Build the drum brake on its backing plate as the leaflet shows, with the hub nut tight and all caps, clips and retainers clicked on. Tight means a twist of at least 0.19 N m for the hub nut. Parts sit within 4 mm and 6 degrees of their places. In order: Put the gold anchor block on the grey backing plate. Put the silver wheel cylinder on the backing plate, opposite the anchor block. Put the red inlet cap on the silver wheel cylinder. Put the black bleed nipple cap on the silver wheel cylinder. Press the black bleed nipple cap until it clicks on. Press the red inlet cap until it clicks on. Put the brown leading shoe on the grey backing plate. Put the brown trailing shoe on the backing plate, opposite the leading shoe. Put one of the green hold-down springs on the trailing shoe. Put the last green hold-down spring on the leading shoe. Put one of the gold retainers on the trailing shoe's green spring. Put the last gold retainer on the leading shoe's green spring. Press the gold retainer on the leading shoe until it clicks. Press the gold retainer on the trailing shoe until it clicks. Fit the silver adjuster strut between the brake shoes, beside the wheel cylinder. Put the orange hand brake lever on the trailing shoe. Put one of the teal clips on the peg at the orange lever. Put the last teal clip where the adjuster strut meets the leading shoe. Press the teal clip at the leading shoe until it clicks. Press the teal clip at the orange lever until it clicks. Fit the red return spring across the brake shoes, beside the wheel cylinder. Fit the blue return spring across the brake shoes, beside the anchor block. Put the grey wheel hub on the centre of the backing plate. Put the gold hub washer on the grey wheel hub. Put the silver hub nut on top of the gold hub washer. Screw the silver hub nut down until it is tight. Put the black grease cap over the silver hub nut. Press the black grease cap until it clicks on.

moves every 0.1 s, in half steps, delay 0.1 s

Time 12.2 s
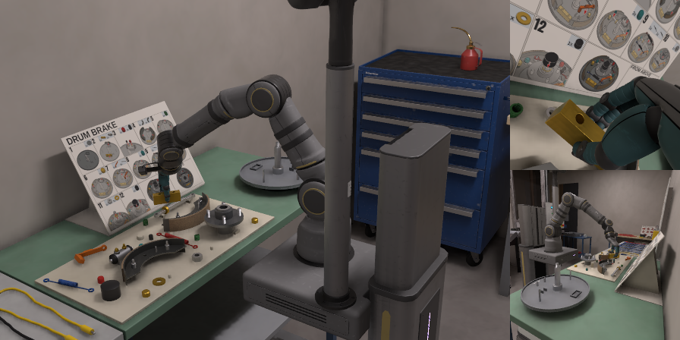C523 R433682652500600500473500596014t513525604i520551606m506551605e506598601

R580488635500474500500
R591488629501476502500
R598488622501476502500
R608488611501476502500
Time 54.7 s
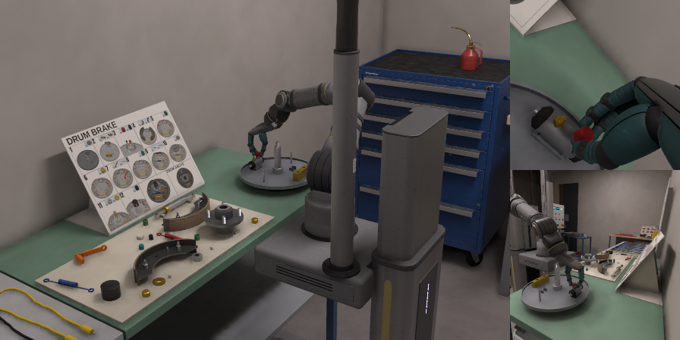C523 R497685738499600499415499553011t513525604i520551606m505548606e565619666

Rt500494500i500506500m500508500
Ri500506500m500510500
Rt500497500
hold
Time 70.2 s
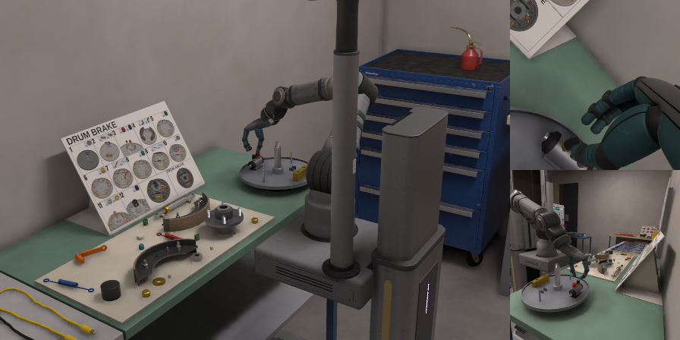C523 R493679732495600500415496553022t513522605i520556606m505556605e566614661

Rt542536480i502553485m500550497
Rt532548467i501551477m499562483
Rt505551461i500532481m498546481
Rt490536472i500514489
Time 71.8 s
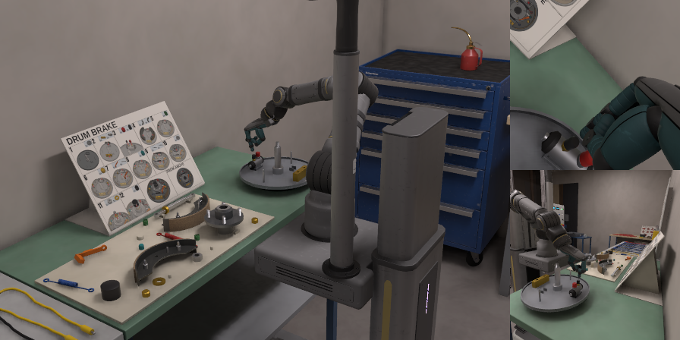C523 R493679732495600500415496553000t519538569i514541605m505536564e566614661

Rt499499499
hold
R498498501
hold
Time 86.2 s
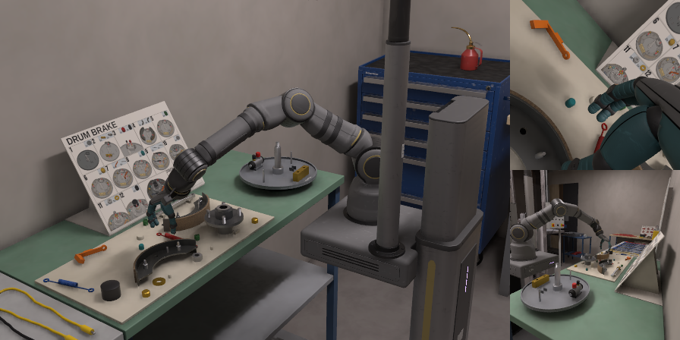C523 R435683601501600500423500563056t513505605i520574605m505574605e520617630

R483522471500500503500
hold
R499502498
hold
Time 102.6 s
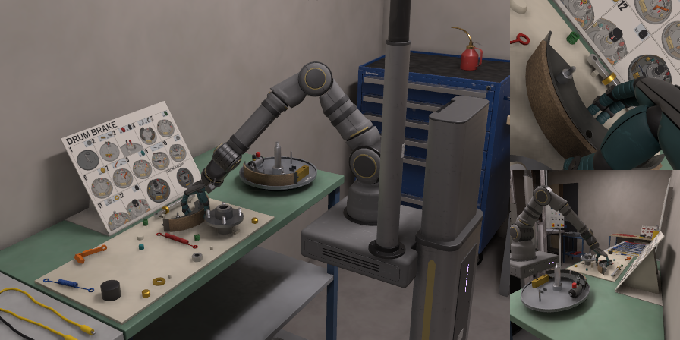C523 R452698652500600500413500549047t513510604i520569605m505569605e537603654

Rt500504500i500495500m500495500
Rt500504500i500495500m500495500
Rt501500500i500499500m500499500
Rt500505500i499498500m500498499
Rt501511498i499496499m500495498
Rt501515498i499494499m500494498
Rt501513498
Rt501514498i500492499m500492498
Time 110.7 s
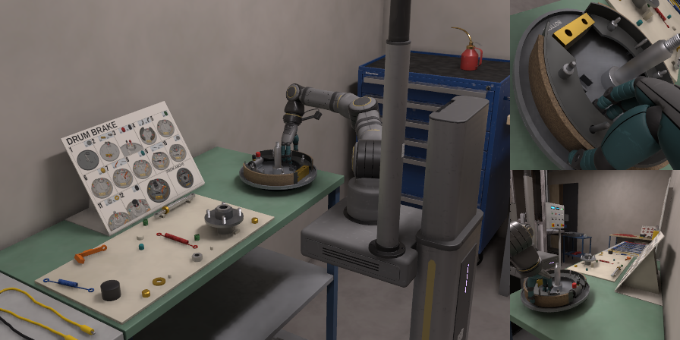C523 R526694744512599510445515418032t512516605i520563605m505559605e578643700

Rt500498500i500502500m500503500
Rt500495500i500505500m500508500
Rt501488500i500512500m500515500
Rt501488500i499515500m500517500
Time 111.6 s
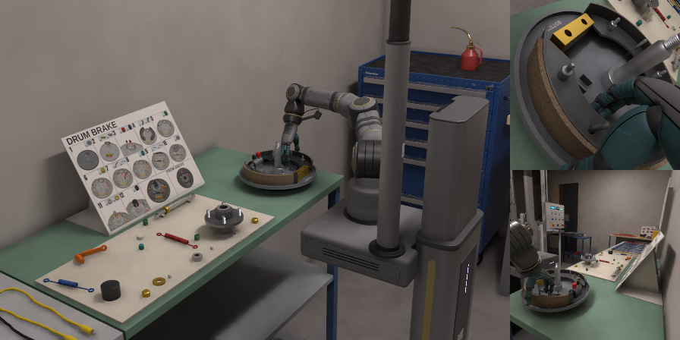C523 R525693744512599510445515418061t512503605i520576605m506576605e578643700

R498462497t500505500i500495500m500495500
R495424494500502500500t500511500i500489500m500489500
R484384482498508501500t500511500i500488500m500488500e494456492
R471368472498512501500t500511500i500488500m500488500
R453366458498518501500t500510500i500495500m500495500
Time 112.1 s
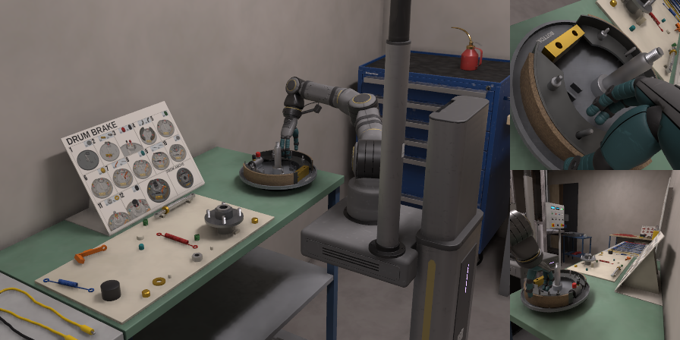C523 R525685743512599510444515418044t513511605i520567605m506567605e578639699

R437378447498524501500t500505500i500495500m500495500
R418414432497532502500t500503500i500496500m500496500
R404454417497540502500t500502500i500497500m500498500
R393488406495544504500t501514497i499493499m499493498e519474488
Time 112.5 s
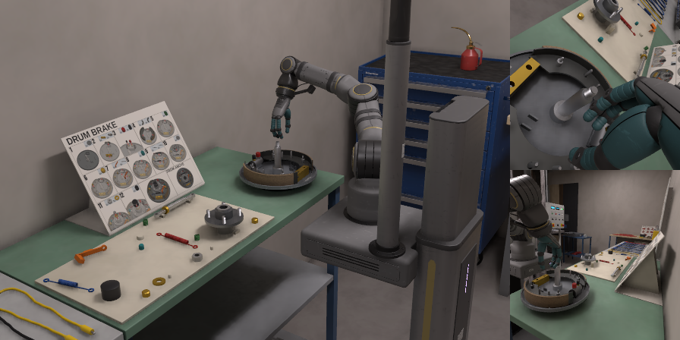C523 R517667736512599508436514425028t513519605i520560605m506560605e576631696

R386510401496546505500t500504499i500498499m500498499e516480491
R384520397496548505500t500499500i500501500m500499500e508480491
R383524396498548507500t500495501i500503500m500502501e497476490
R383526396498548507500t500496501i500502501e486472488
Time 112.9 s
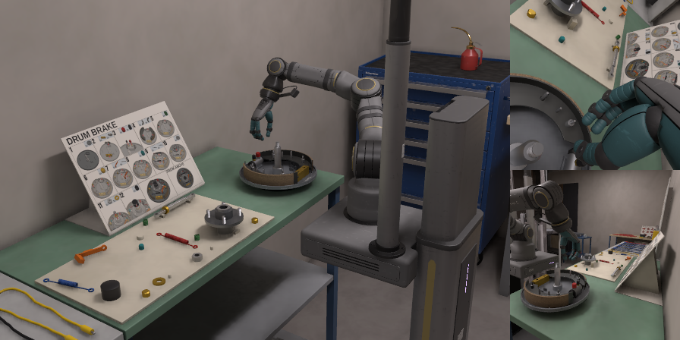C523 R500666722512599504420512441019t513525604i520556605m505556604e578627695

R383526396498548507500e473468485
R384528397498548507500e461464482
R385528396499548506500e449460476
R385528396499546506500
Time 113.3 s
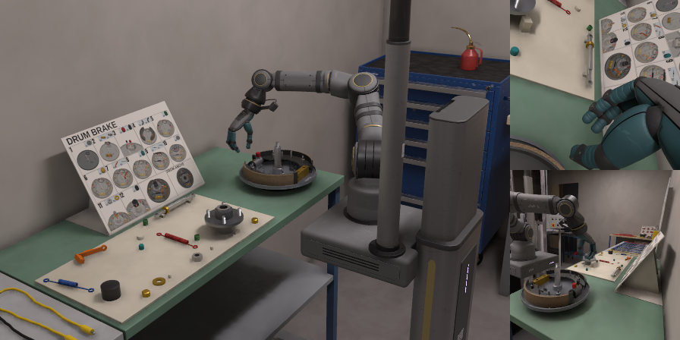C523 R483670706510599501408510463024t513521605i520558606m505557605e575622692

R383528396500546507500
R383526396500546507500
R383526396502548506500
R384526397502548506500
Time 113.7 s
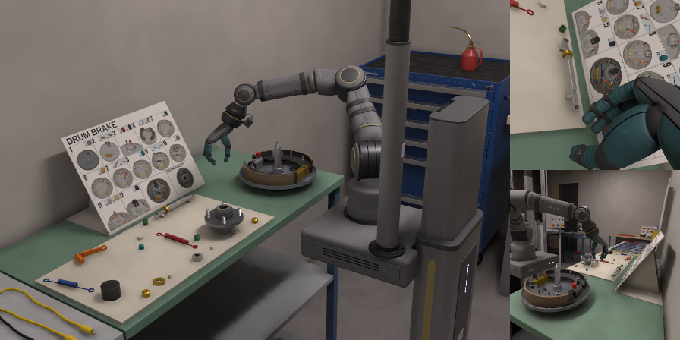C523 R465674691508600499401508486024t513521605i520558606m505557605e564615687

R384526397503548508500e389468421
R384524397503548508500e387482415
R384524397503548508500e385498412
R384524397505548506500
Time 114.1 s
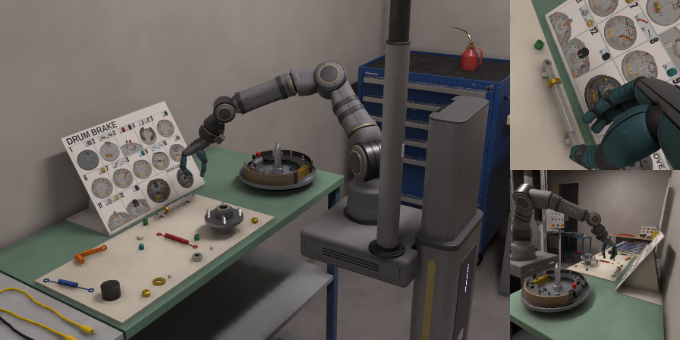C523 R448678675505600498401506510024t513521605i520558606m505557605e548610677

R382524399505546506500
R383524396505546506500
R385526399505546506500
R399534411506542505500
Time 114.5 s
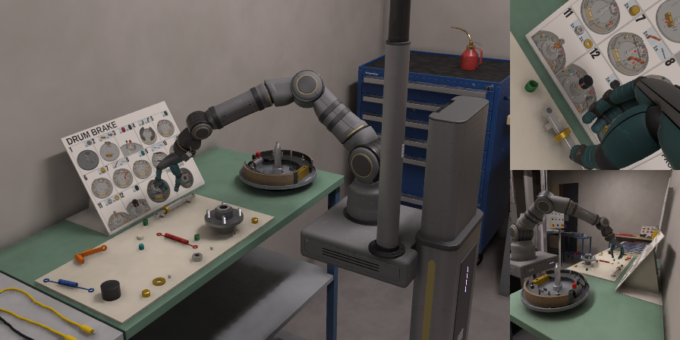C523 R431682660503600498406503534024t513521605i520558606m505557605e530613663

R420540428505534504500
R449534453505522504500
R473522475
hold
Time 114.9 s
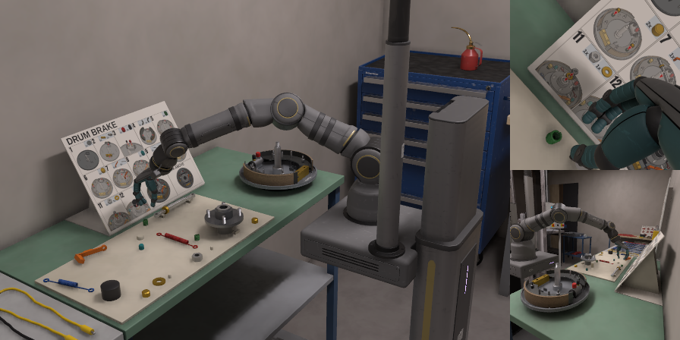C523 R417687648501600499414501551024t513521605i520558606m505557605e517625650

hold
hold
hold
hold
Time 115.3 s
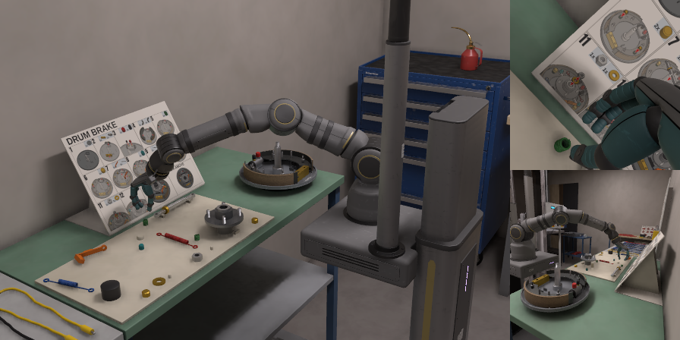C523 R416688647500600500415500553024t513521605i520558606m505557605e516626648

hold
R501498504
hold
hold
R502498503
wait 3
R501520502
R500540500
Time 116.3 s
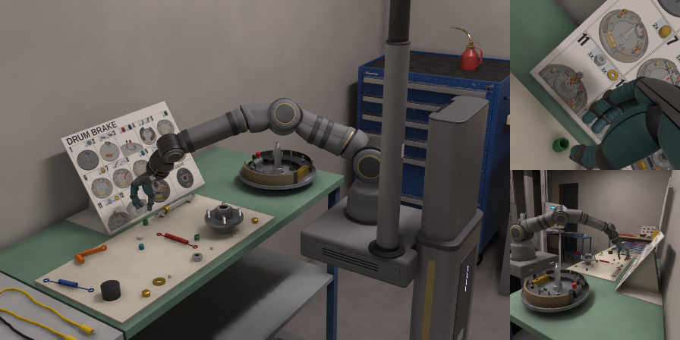C523 R416688647500600500415500553024t513521605i520558606m505557605e516626648

R500554500
R500554500
R501548502
R501538502
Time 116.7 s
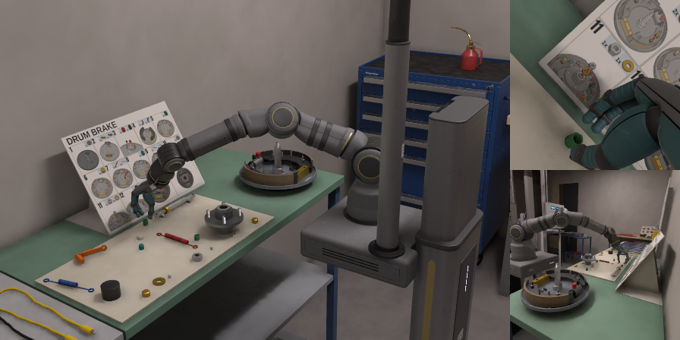C523 R416696647500600500415500553024t513521605i520558606m505557605e515629648

hold
R503514500
Re500504507
hold
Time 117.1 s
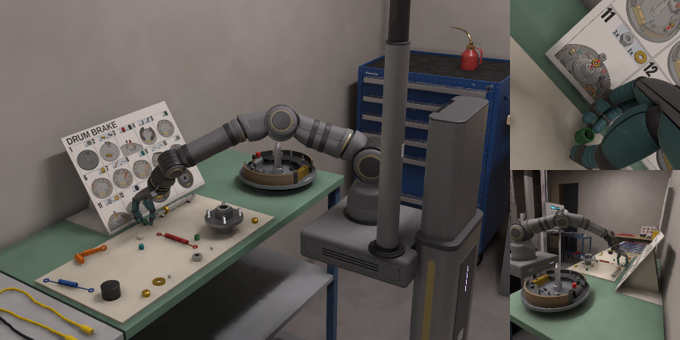C523 R416700647500600500415500553024t513521605i520558606m505557605e514630648

hold
hold
hold
Rt500504500i500496500m500498500
Rt500506500i500494500m500496500
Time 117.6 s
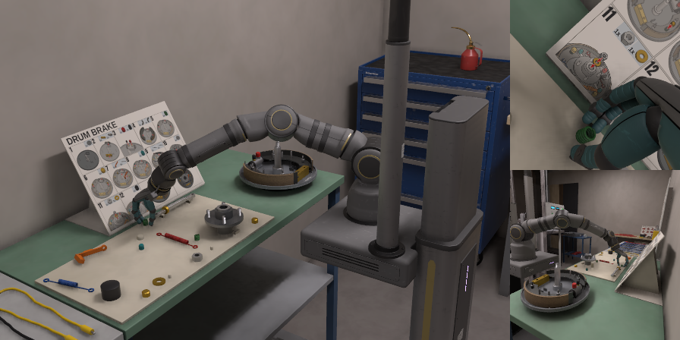C523 R416700647500600500415500553024t513521605i520558606m505557605e514631649

Ri500494500m500495500
Rt500505500i500493500m500495500
Rt500505500i500493500m500495500
Ri500493499m500495500
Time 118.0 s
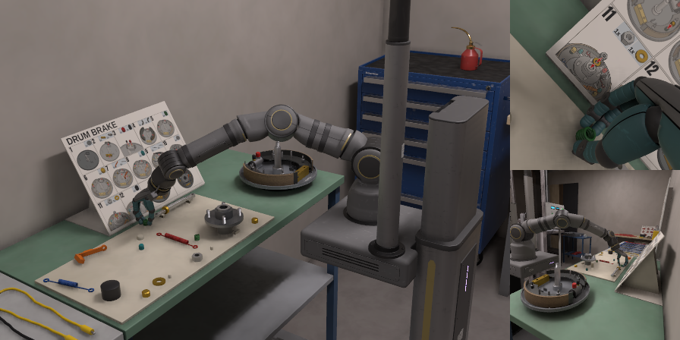C523 R416700647500600500415500553013t513527605i520552606m505553605e514631649

Rt500500499i500497499m500495500
Rt500504498i499497498m500499499
Rt501509497i499497499m500498498
Rm500500498
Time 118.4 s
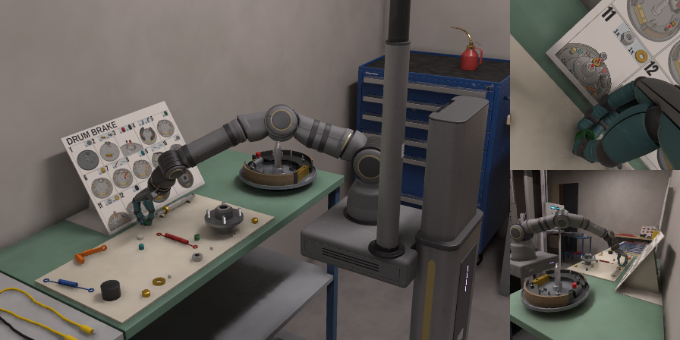C523 R416700647500600500415500553009t513527605i520547605m505549606e514631649

Rt501507498m500499499
Rm500498499
Rm500497499
Rt500505499
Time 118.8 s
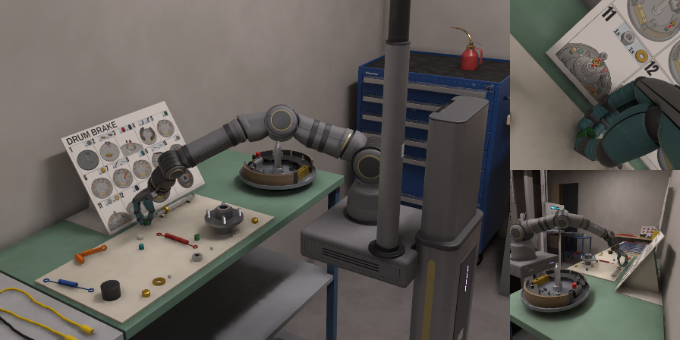C523 R416700647500600500415500553008t513529604i520548606m505551605e514631649

Ri499496498
hold
Rt501507498
R502494503
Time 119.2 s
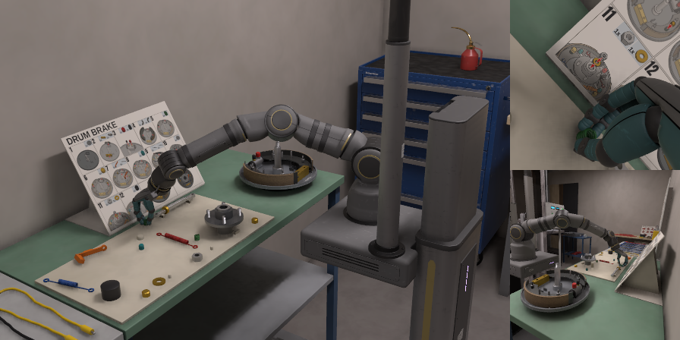C523 R416700647500600500415500553008t513528604i520547605m505550605e514631649

R506470508
R518446517m500497499
R543434540498498501500t501507498i499496499
R574440564499494498500
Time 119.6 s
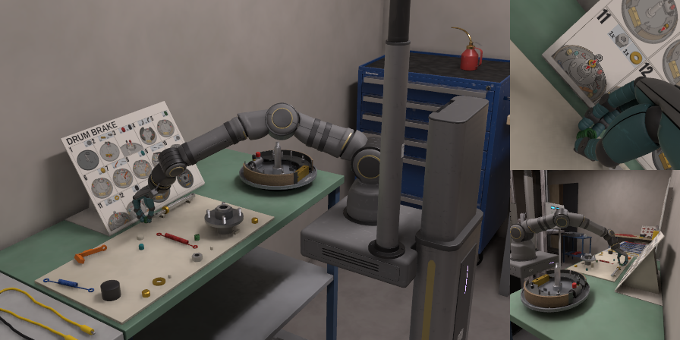C523 R416697648500600500415500553008t513529604i520548605m505551605e515629649

R598450586499492498500t501508498
R612458598499492498500m500496499
R618464601500492500500e603414552
R619468603500492500500
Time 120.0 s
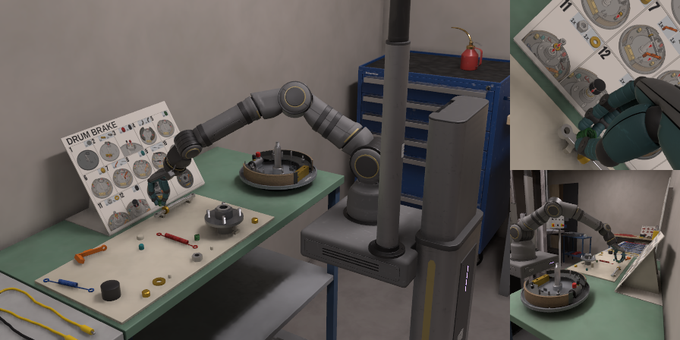C523 R428689658500600500414500550008t513529604i520548605m505551605e526615657

R619470603500492500500
R615472608499492498500
R604474617499492498500
R592476626499492498500
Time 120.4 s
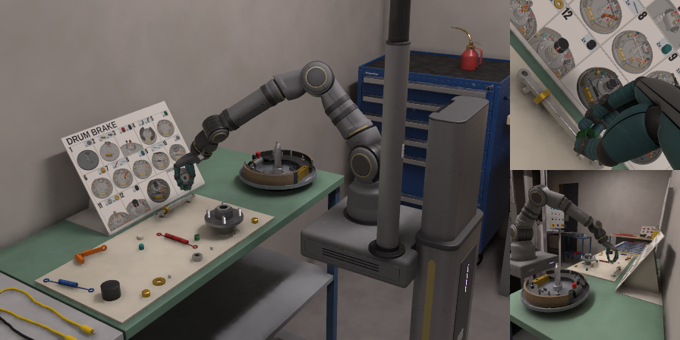C523 R445684673499600500412499547008t513529604i520548605m506551605e541604663

R584478632499492498500
R580480635500492500500e579506560
R585482634500492500500e583514562
R591484629500492500500e587520562
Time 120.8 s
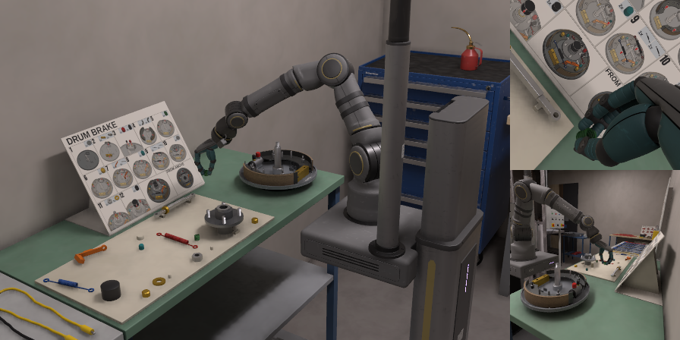C523 R459681692500600500410500543008t513529604i520548605m506551605e554602669

R599486623500492500500e592522555
R605486618500492500500e595526548
R612488611500492500500e599528540
R617488604e601532533
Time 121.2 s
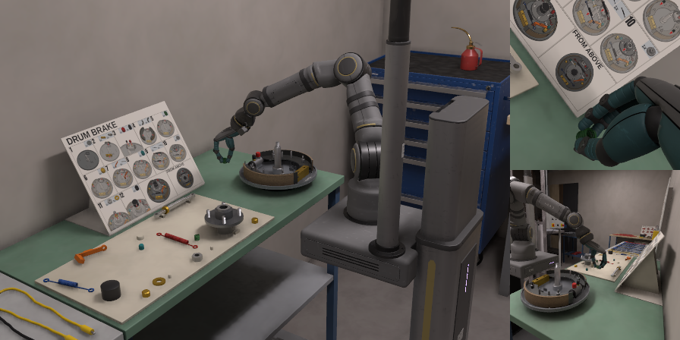C523 R473679711500600500408500539008t513529604i520548605m506551605e567604678

R626490595500494500500e605532525
R631490589500492500500
R636492580500492500500
R640496572500492500500
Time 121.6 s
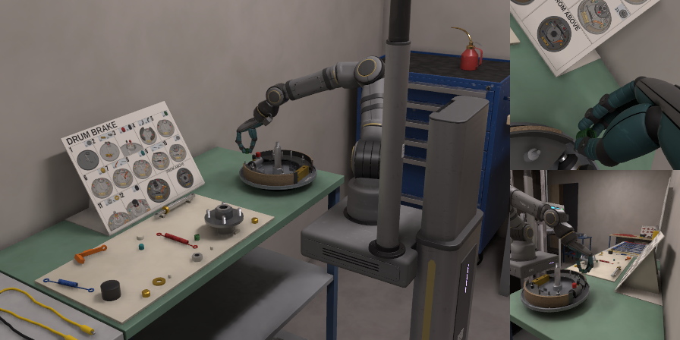C523 R491677726500600500407500536008t513529604i520548605m506551605e582609683

R644500564500492500500
R642508558500492500500
R624520554500492500500
R596528547
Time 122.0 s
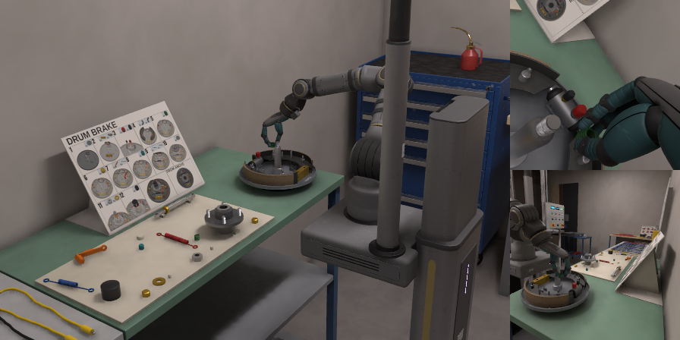C523 R512677736500600500405500532008t513529604i520548605m506551605e597615682

R561526534
R533518520499498498500
hold
hold
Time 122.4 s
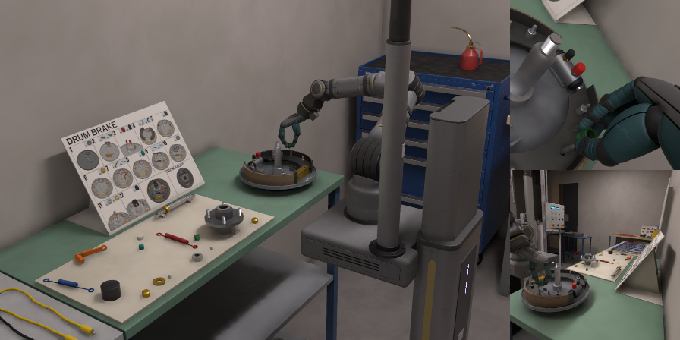C523 R524681742499600500405499530008t513529604i520548605m506551605e604620682

hold
Rt502507498m499495498
hold
hold
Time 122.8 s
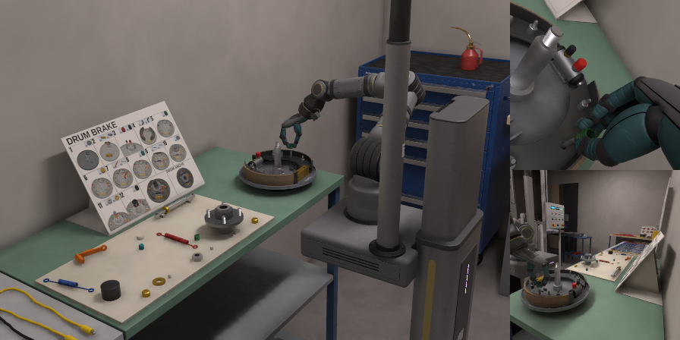C523 R525681743500600499404500529008t513529604i520548605m505550605e604620683

R497500500
R496500498
hold
hold
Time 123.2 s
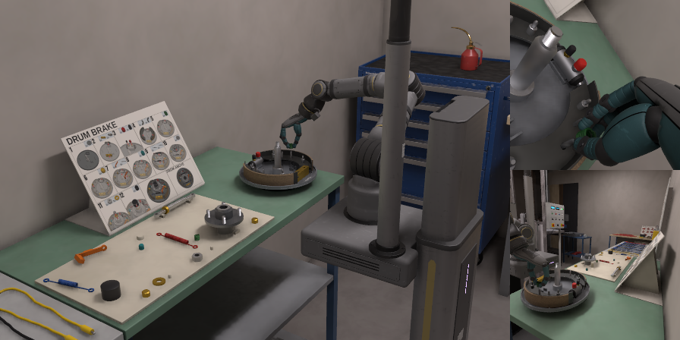C523 R525681742500600499404500529007t514529604i520548606m505549605e604620683

Rt499508498m500497499
hold
hold
R500504500
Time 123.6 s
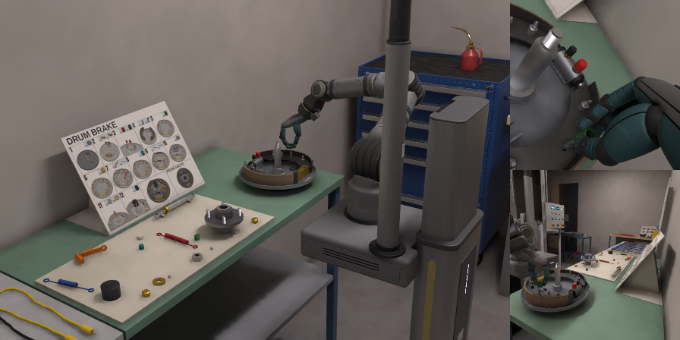C523 R525681742500600499404500529007t513529605i520548606m505550605e604620683

R501510502503500500500t500506498i500497499
R501516502t500505498m500498498
R501522502
R500530500500500500500
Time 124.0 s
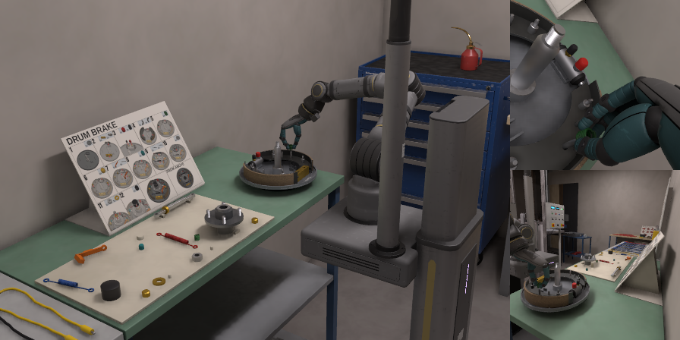C523 R525682742500600500404500529008t513529605i521548606m505550605e604620683

R500538500
R499538498
R499530498e503516508
hold
